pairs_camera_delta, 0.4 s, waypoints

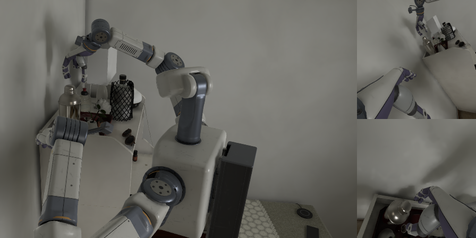R -409 -166 1417, -11 92 38, -91 -25 34, 62, tips 15 8 124, 24 86 126, 6 86 125, -10 40 66, -21 39 59. L -328 108 991, -22 74 63, 49 64 -59, 96, tips 15 12 123, 21 -106 124, 4 -106 125, -13 -107 122, -28 -104 102. Base. Camera 1039, 11 -92 -37

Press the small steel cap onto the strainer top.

R: position x=+71 y=-22 z=+23 grip=-1 thumb thumb_x=+0 thumb_y=-1 thumb_z=+0 middle middle_x=+0 middle_y=+0 middle_z=+0 ring ring_x=+0 ring_y=+0 ring_z=+0 little little_x=+0 little_y=+0 little_z=+0 | L: position x=+1 y=-1 z=+1 rotation rx=-0.1 ry=+0.0 rz=+0.0 | base forward=+0 left=+0 turn_left=+0.0
